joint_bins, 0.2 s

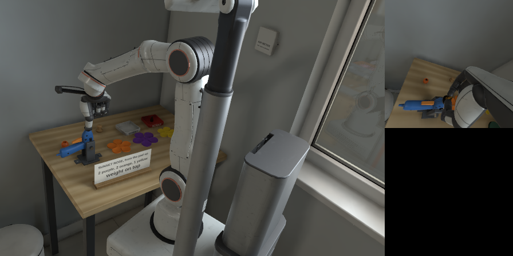R joints 4 1 121 -47 41 53, 578 -88 158, -3 4 -100, 75 -66 -5, 1, tips 25 50 154, 26 82 157, 9 64 88, -14 61 79, -31 60 72. Torso joints 447. Base. Camera -293 641 859, 42 -75 -50, -81 -56 16

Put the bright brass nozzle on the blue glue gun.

113 141 113 96 181 187 0 128 128 128 128 128 128 128 128 128 128 128 128 128 128 128 128 128 128 128
